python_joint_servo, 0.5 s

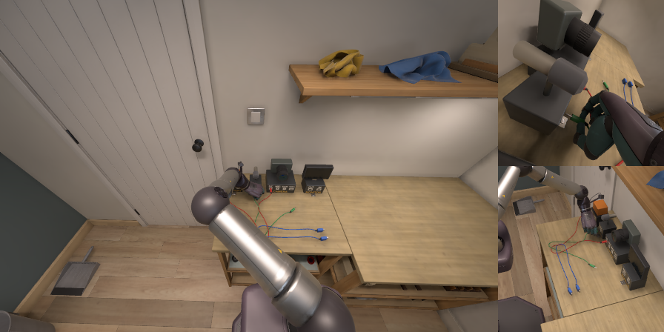R joints -51 73 -46 72 10 58 118, 602 135 30, 14 0 -99, -5 -100 0, 0, tips 18 37 105, 19 56 107, 7 45 63, -10 42 56, -22 42 51. Torso joints 691. Base. Camera 26 158 801, 73 2 -69, 3 -100 0
arm.servo_j([-0.897, 1.278, -0.794, 1.254, 0.173, 1.012, 2.057])
arm.gripper.move(0.000)
arm.move_thumb(0.018, 0.037, 0.105)
arm.move_index(0.019, 0.056, 0.107)
arm.move_middle(0.007, 0.045, 0.063)
arm.move_ring(-0.010, 0.042, 0.056)
arm.move_little(-0.022, 0.042, 0.051)
torso.move(0.691)
base.move(0.000, 0.000, 0.000)

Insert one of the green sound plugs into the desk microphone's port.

arm.servo_j([-0.874, 1.293, -0.793, 1.209, 0.172, 1.030, 2.053])
arm.move_thumb(0.020, 0.056, 0.094)
arm.move_index(0.023, 0.036, 0.092)
arm.move_ring(-0.010, 0.043, 0.056)
arm.move_little(-0.021, 0.041, 0.052)
